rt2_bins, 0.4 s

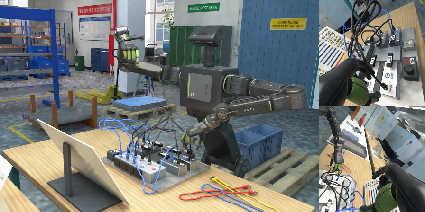R 436 -143 473, 8 24 -97, 33 91 26, 49, tips 15 3 124, 15 90 125, 6 44 74, -10 40 66, -21 39 59. L 354 183 131, -3 -13 -99, -59 81 -8, 39, tips 15 -22 124, 23 -79 124, 6 -72 125, -10 -40 66, -22 -39 59. Base. Camera 1345 979 612, -68 -70 -23, -72 69 3

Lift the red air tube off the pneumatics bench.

0 128 128 128 128 128 128 126 128 128 128 128 128 128 128 128 128 128 128 128 128 128 128 144 153 183 127 138 128 160 128 128 128 129 133 128 128 128 128 128 128 128 128 128 128 128 128 128
